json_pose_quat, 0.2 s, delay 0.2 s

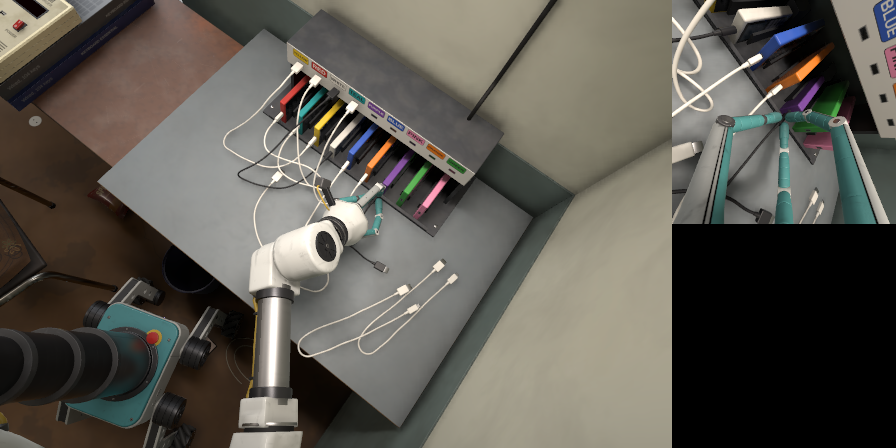R 533 -498 40, 71 -27 -65, -1 -93 37, 7, tips 0 -11 199, 8 5 198, -8 5 199. Base. Camera 180 -464 841, 32 3 -95, 33 -94 8
{"arm": {"position": [0.533, -0.498, 0.040], "rotation": [0.177, 0.905, 0.070, 0.379], "gripper": 0.007, "thumb": [0.000, -0.011, 0.199], "index": [0.008, 0.005, 0.198], "middle": [-0.008, 0.005, 0.199]}, "base": [0.000, 0.000, 0.000]}

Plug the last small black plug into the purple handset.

{"arm": {"position": [0.535, -0.499, 0.040], "gripper": 0.004, "thumb": [0.000, -0.010, 0.198], "index": [0.008, 0.004, 0.198], "middle": [-0.006, 0.003, 0.198]}}
